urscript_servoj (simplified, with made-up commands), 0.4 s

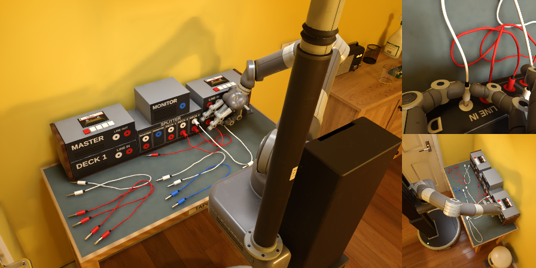R joints 65 63 45 90 -36 55 -124, 592 -226 57, 13 41 -91, 0 91 41, 6, tips 0 -18 159, 30 95 176, 0 11 160, -30 95 176. Torso joints 803. Camera -363 570 996, 63 -45 -63, -55 -83 4
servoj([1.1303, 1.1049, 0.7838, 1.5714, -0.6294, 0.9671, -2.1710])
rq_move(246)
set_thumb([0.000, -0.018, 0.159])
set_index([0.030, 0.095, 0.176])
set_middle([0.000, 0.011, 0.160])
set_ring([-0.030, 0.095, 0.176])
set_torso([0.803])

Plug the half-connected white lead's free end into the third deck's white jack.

servoj([1.1228, 1.1096, 0.7833, 1.5588, -0.6292, 0.9694, -2.1700])
rq_move(255)
set_thumb([0.000, 0.001, 0.147])
set_index([0.030, 0.094, 0.176])
set_middle([0.000, -0.018, 0.138])
set_ring([-0.030, 0.094, 0.176])
